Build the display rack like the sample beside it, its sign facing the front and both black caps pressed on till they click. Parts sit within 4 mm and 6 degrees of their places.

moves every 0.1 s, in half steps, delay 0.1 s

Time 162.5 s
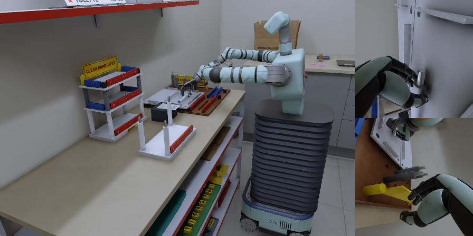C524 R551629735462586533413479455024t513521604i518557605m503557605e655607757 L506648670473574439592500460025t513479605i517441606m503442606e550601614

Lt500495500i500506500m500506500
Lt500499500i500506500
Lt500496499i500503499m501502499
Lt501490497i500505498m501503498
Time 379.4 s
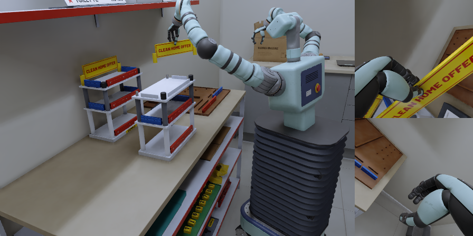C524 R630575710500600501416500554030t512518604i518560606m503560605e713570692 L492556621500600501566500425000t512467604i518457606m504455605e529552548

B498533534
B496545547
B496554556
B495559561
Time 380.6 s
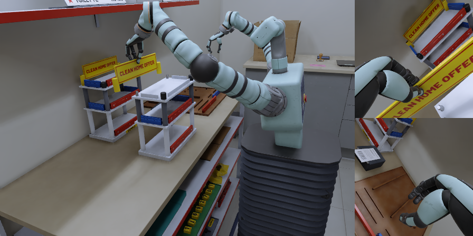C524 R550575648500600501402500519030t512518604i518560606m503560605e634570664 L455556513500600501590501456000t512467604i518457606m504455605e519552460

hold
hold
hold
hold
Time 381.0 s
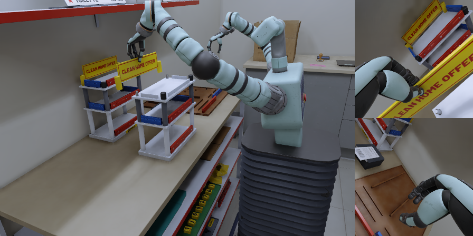C524 R551575651500600500402500519030t512518604i518560606m503560605e634570664 L456556517500600500590500456000t513467604i518457606m504455605e519552460

hold
hold
hold
hold
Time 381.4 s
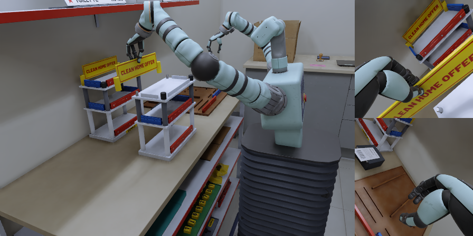C524 R550575650500600500402500519030t512518604i518560606m503560605e634570664 L455556516500600501590500456000t513467604i518457606m504455605e519552460

L511498513501498502500
L521502530502496504500
L533506551503492505500
L542508569503490507500
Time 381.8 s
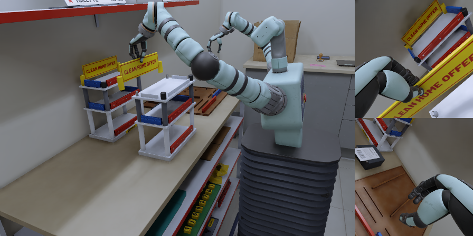C524 R550575650500600500402500519030t512518604i518560606m503560605e634570664 L458557521498600501591502458000t513467604i518457606m504455605e519552460

L544508577503488507500
L541508571503490507500
L529514546503494505500
L513520518
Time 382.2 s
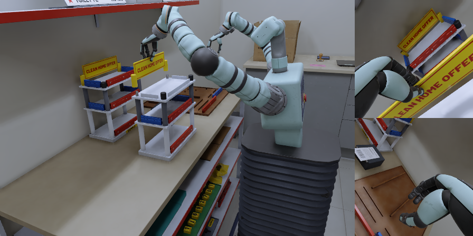C524 R550575651500600500402500519030t512518604i518560606m503560605e634570664 L467560537492600503593509465000t513467604i518457606m504455605e519550464

L504512500
L502502495
hold
hold
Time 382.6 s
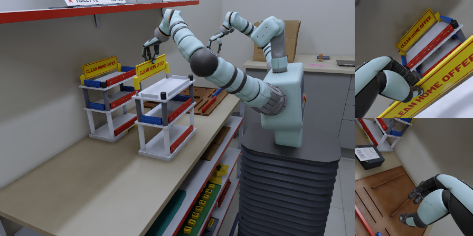C524 R550575650500600500402500519030t512518604i518560606m503560605e634570664 L467562538492600503594509466000t513467604i518457606m504455605e518550464

L501496497500502500500
L502498495500504500500
L502498495
hold
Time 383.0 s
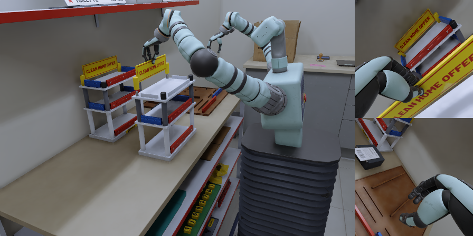C524 R550575651500600500402500519030t512518604i518560606m503560605e634570664 L467563538492600503593509464000t513467604i518457606m504455605e518551464

hold
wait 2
L501498497503500501500
L501502497
L501506497
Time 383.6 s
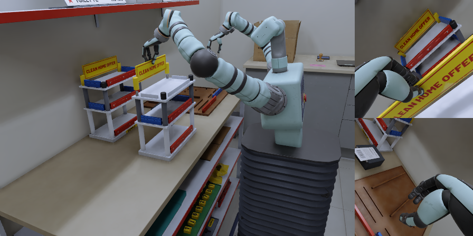C524 R550575651500600500402500519030t512518604i518560606m503560605e634570664 L467563538492600504593509464000t513467604i518457606m504455605e518551463

L503508496
L503508496
L502508499m500516490
L502508499
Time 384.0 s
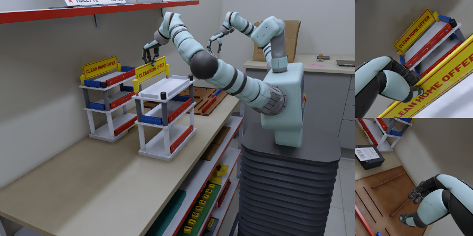C524 R550575651500600500402500519030t512518604i518560606m503560605e634570664 L467565537492600504593509464000t513467604i518457606m504455605e518552462

L504508498
L504508498
L501508497
L501508497
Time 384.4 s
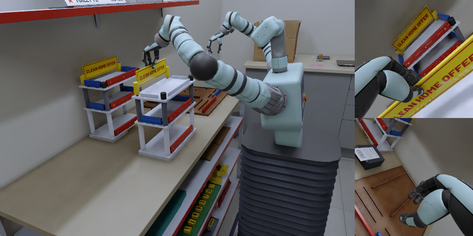C524 R550575651500600500402500519030t512518604i518560606m503560605e634570664 L467568537492600504593509464000t513467604i518457606m504455604e518553462

L504506498
L504502498
hold
hold
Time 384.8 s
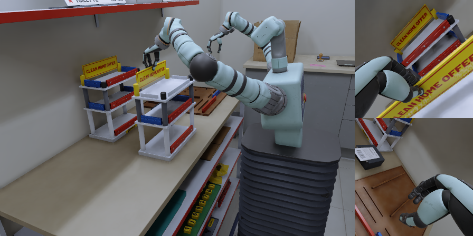C524 R551575651500600500402500519030t512518604i518560606m503560605e634570664 L467569537492600505593509464000t513467604i518457606m504455604e517553461

hold
Rt500505500i500494500m500495500 Lt505476488i498518491m500508495
L501498497t500499500i500501500m500501500
Ri500495500 Lt500501500i500499500m500499500
Rt501506499i500495499 Lt500501500i500499500m500498500
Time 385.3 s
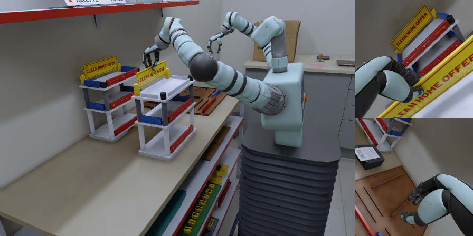C524 R551575651500600500402500519022t512522604i518555606m503556605e634570664 L467569538492600504593509464001t513469605i518456606m504454605e517553461

Rt502520494i499487496m501494498 Lt500501500i500498500m500498500
Rt500503499i500498499m500499500 Lt500501499i500497500m500497500
Rt500496501i500504501 Lt501507499i500485499m500492500
Rt499490503 Li500482498m500494500
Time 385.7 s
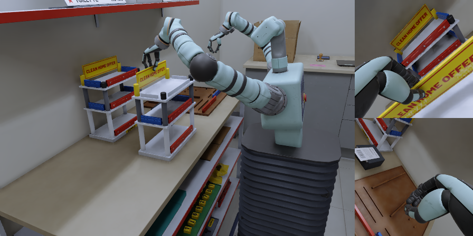C524 R550575651500600500402500519005t513533602i517548604m504553604e634570664 L467570537492600504593509464005t512471604i518456606m504452605e517554461

Lt500505500i500487498
Lt500501500i500497499
Li500503501
Li500504501
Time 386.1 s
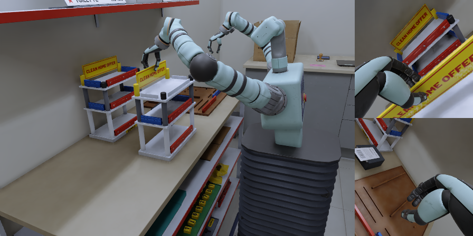C524 R550575651500600500402500519018t513524605i518555606m503554605e634570664 L467570537492600504593509464020t513477604i518442605m504446605e517554461

R498504496 L502486499i500503500
R491520495 L502470499
R480540496 L512454506499500498500
R471558494 L527442520498496496500
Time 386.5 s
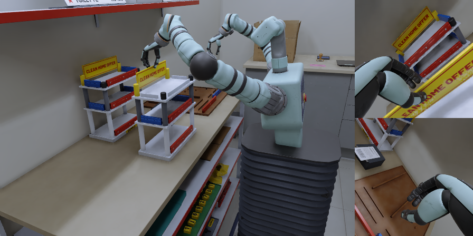C524 R549579650500600500402500519018t513524605i518555606m503554605e634571665 L467565537492600504593509464017t513476604i518446605m504446605e518553462

R463570493 L544454536498490496500
R463576491 L562488550497486495500
R463576491 L570510557497484493500e515464546
R463572491 L569516556497484493500
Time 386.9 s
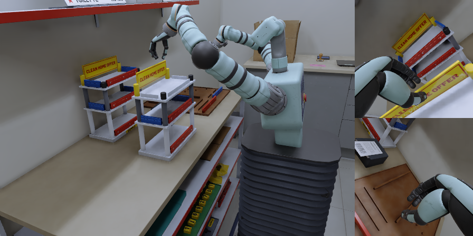C524 R540595649500600500402500519018t513524605i518555606m503554605e630575666 L478560547496600502596505472017t513476604i518446605m504446605e520545470

R470558492 L559514545497488495500
R480540492 L542508531497492495500
R489522492 L525504515500494496500
L510500502
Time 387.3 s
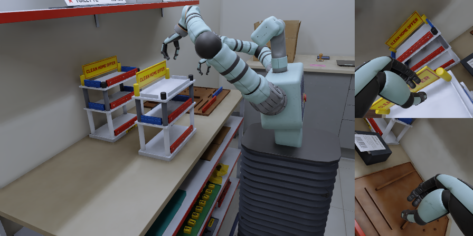C524 R534607648500600500402500519018t513524605i518555606m503554605e625581668 L489563556500600499598500480017t513476604i518446605m504446605e523539479

L503498496
hold
hold
hold
hold
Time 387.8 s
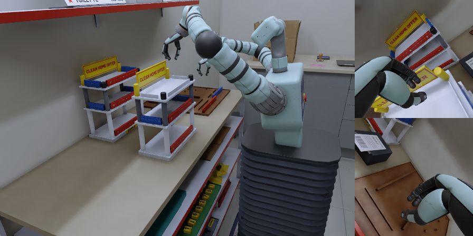C524 R534608648500600500402500519018t513524605i518555606m503554605e625582668 L490563556500600500598500481017t513476604i518446605m504446605e524539480

R501494497 L500496496
hold
hold
hold
B500497497
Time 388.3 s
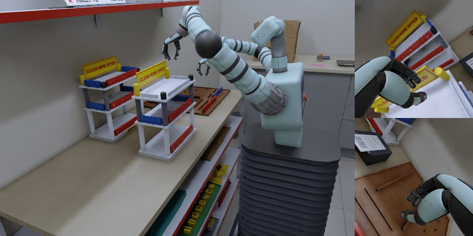C524 R534607648500600500402500519018t513524605i518555606m503554605e625582668 L489563556500600500598500481017t513476604i518446605m504446605e524539480

B499486489
B497472478
B495459467
B494450459
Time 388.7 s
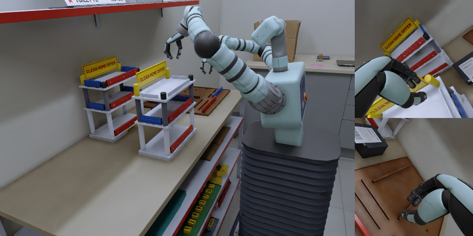C524 R542607657501600501403500523018t513524605i518555606m503554605e633581673 L493563567501600501597499476017t513476604i518446605m504446605e525539488

B493444455
B493443455
B493447457
B494454463
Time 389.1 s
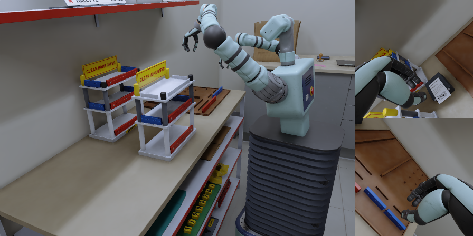C524 R577608689500600500407500537018t513524605i518555606m503554605e665581689 L516563608500600500593500463017t513476604i518446605m504446605e534538521

B496465472
L494500489 B498479483
hold
hold
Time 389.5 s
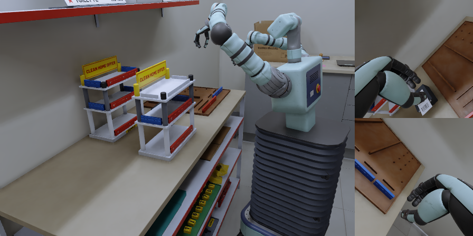C524 R596608703500600500410500543018t513524605i518555606m503554605e687581698 L530563626500600499590500456017t513476604i518446605m504446605e542539541

hold
hold
hold
hold
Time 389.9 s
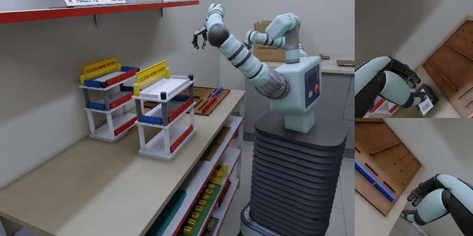C524 R594607701500600501410500543018t513524605i518555606m503554605e687582698 L527563624501600500590499457017t513476604i518446605m504446605e542539542

hold
hold
hold
hold
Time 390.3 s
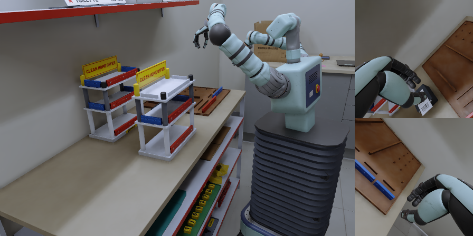C524 R595607702500600500410500543018t513524605i518555606m503554605e688582698 L528563625500600500590500457017t513476604i518446605m504446605e542539542

R486514499 Li500499500m500499500
R470534502
R453556503
R437572504
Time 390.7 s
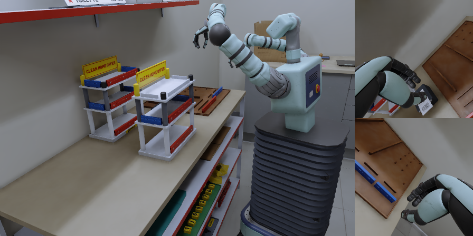C524 R590613702500600500410500543018t513524605i518555606m503554605e684584699 L528563625500600500590500457018t513476604i518445605m504446605e542539542

R432578503
R432580503
R430578502
R436574502
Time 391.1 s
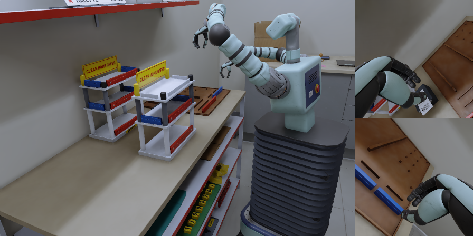C524 R574631704501600500410501543018t513524605i518555606m503554605e671595701 L528563625500600500590500457018t513476604i518445605m504446605e542539542

R459560501
R483542499
R499522498
hold
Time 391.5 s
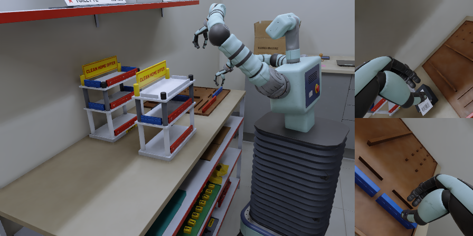C524 R566643704500600500410500543018t513524605i518555606m503554605e662604700 L528563625500600500590500457018t513476604i518445605m504446605e542539542

hold
hold
R499514498
R499532498
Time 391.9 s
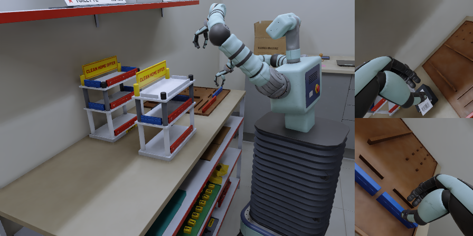C524 R567644705500600500410500543018t513524605i518555606m503554605e662604700 L528563625500600500590500457018t513476604i518445605m504446605e542539542

R502532499
R503524497
R502510496
hold
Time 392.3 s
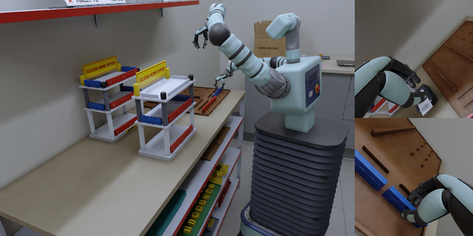C524 R567651705500600500410500543018t513524605i518555606m503554605e662608700 L528563625500600500590500457018t513476604i518445605m504446605e542539542

hold
hold
Rt500506500i500494500m500495500
hold
Rt500506500i500494500
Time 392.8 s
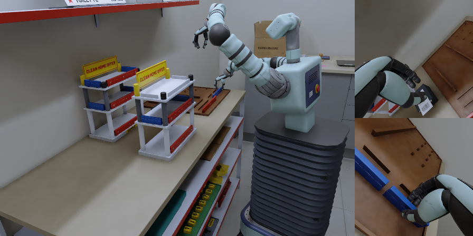C524 R567651704500600500410500543014t513526605i518553606m503552605e662608700 L528563625500600500590500457018t513476604i518445605m504446605e542539542

Rt500505500i500493500m500495500
Rt500500499i500494499m500495500
Ri500498499m500497500
Rt501507498i500496498m500500499
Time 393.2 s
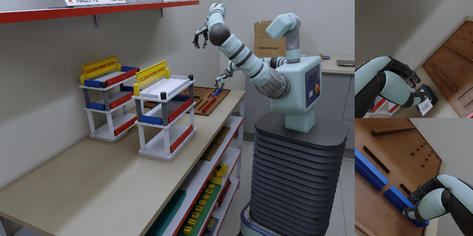C524 R567651704500600500410500543008t512527605i518547606m503547606e662608700 L528563625500600500590500457018t513476604i518445605m504446605e542539542

Rt501513497i500495498m500500499
R502486499t501513497 L505506503
R502468499t501511497i499494498 L511522517
R503444495498494501500t501509497m501497499 L519544531
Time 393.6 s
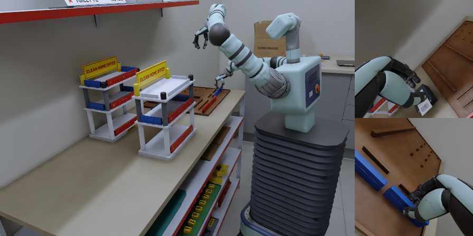C524 R567650705500600500410500543006t513530605i518548606m503549605e662608700 L529564626500600500590500457018t513476604i518445605m504446605e542539543

R506420492498484501500 L523562546
R511408491500478500500 L527572553
R512402487500476500500 L531578555
R511400485500474500500 L532578556
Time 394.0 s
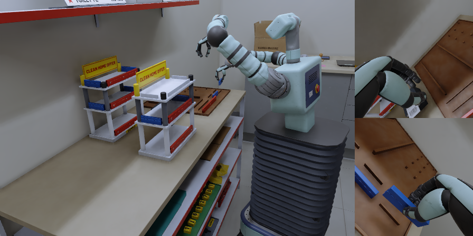C524 R568632703500600500405500532006t513530605i518548606m504549605e664600701 L534579637500600499590500457018t513476604i518445605m504446605e541541551

R511398485500474500500 L531578555
R512398487499474498500 L530578556
R512400487499474498500 L530578556
R511402485500474500500 L528578555
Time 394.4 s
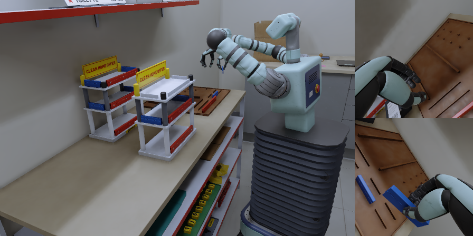C524 R571610700500600500401500512006t513530605i518548606m504549605e664590701 L541598650500600499590499457018t513476604i518445605m504446605e542547565

R511404485500476500500 L528578555
R510420487500480500500 L530578556
R507442489500486500500 L530578556
R503466495500492500500 L528578555
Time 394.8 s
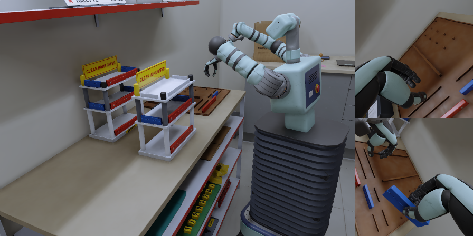C524 R573592698500600500400500495006t513530605i518548606m504549605e661582700 L547616663500600499590499457018t513476604i518445605m504446605e545556581

R502484496500496500500 L527578556
L527576556
L527574553
R500498497 L521564540
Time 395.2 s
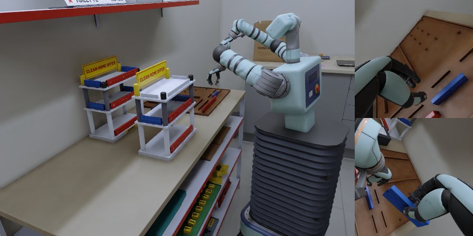C524 R573589698500600499400500492006t513530605i518548606m504549605e660580699 L553634677501600499590499457018t513476604i518445605m504446605e552569595

L511548519
L503528503
L500510497
hold
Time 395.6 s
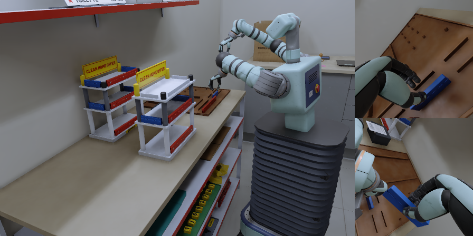C524 R573589698500600499400500492006t513530605i518548606m504549605e660580699 L556644681500600499590499457018t513476604i518445605m504446605e557578601

hold
hold
hold
L499514496501500502500
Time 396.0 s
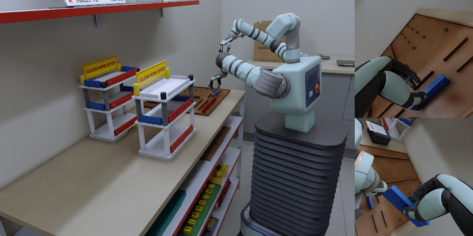C524 R573589698500600499400500492006t513530605i518548606m504549605e660580699 L556644681500600500590500457018t513476604i518445605m504446605e557579601

L499530496
L500530494
L499522496
L500512497
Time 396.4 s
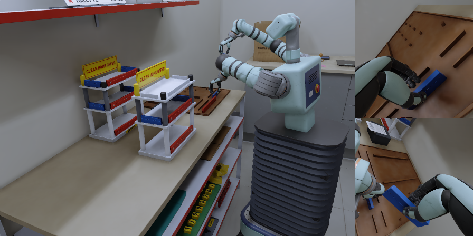C524 R573589698500600499400500492006t513530605i518548606m504549605e660580699 L556650681500600500590500457018t513476604i518445605m504446605e557582601

hold
hold
hold
Rm500496498
Lt500499500i500502500m500502500
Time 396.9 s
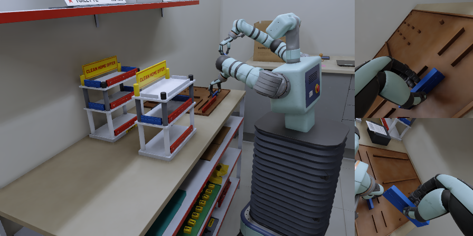C524 R573589698500600499400500492006t513530605i518548606m504549605e660580699 L556651681500600500590500457018t513476604i518445605m504446605e557583602

Lt500497500i500504500m500504500
hold
Lt500497500i500504500m500504500
Lt500497500i500504500m500504500
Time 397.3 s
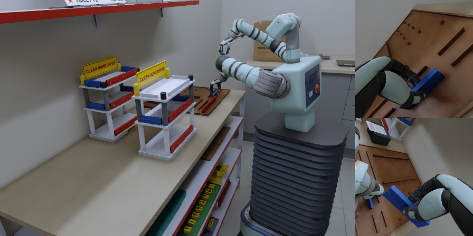C524 R573589698500600499400500492006t513530605i518548606m504548605e660580699 L556651681500600500590500457012t513474604i518448605m504449605e557583602

Li500504500m500504500
Lt500497500i500505500m500504500
Lt500502500i500505500m500499500
Lt500499500i500501500m499500500
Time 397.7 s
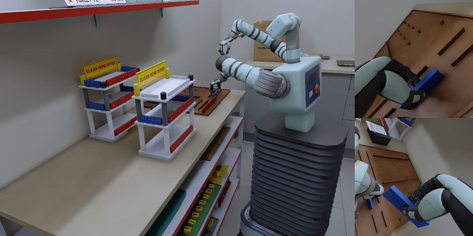C524 R573589698500600499400500492006t513530605i518548606m504548605e660580699 L556651681500600500590500457008t513473604i518452606m504452605e557583602

Lt500494498i500502498m500501499
L500494494t500490498i499503498m500503499
L500476494i499504498
L498452491500498500500t501493498
